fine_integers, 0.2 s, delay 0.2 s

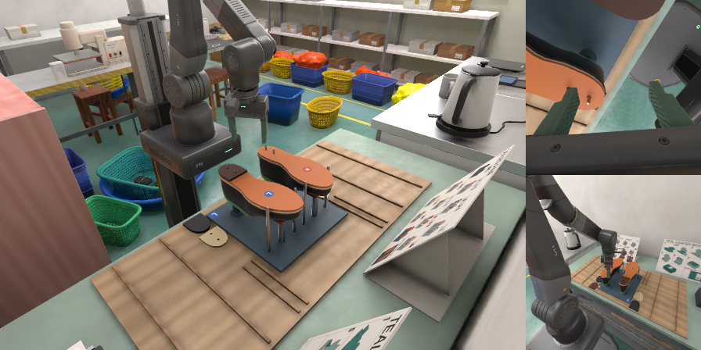R 379 -23 218, -5 7 -100, -85 -53 1, 76. Base. Camera 997 -575 650, -59 58 -56, 71 70 -3
37858,-2325,21780,-27152,15027,1219,7610,0,0,0

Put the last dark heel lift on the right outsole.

35411,6852,18739,-30654,6412,562,7610,-7,4,0
